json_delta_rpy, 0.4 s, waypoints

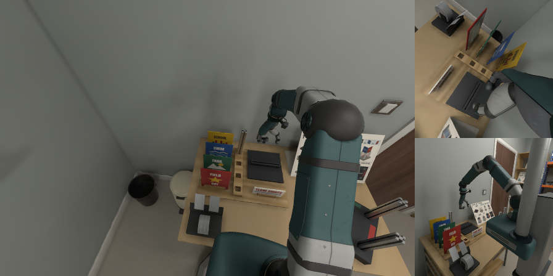R 604 48 294, -1 -60 -80, 1 80 -60, 24, tips 19 31 123, 22 67 93, 5 71 98. Base. Head 18 50. Camera 13 196 937, 61 20 -77, 30 -95 0

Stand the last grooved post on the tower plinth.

{"arm": {"position": {"x": 90.5, "y": 140.1, "z": -18.9}, "rotation": {"roll": 0.0, "pitch": -0.5, "yaw": 10.2}, "thumb": {"thumb_x": 0.0, "thumb_y": -0.1, "thumb_z": 0.0}, "index": {"index_x": 0.0, "index_y": 0.5, "index_z": 0.0}, "middle": {"middle_x": 0.0, "middle_y": 0.5, "middle_z": -0.1}}}
